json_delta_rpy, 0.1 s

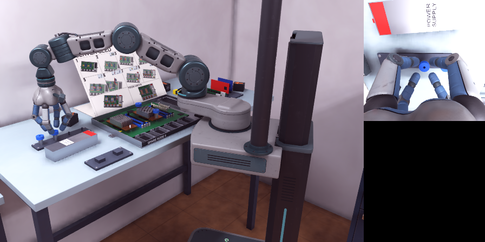R 673 193 62, -1 0 -100, 94 34 -1, 38, tips 0 -29 157, 28 0 157, 0 28 157, -28 0 157. Base. Camera -149 1161 584, 30 -87 -39, -95 -32 0

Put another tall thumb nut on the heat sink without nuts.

{"arm": {"position": {"x": -0.2, "y": 0.4, "z": -3.5}, "grip": 0.23}}
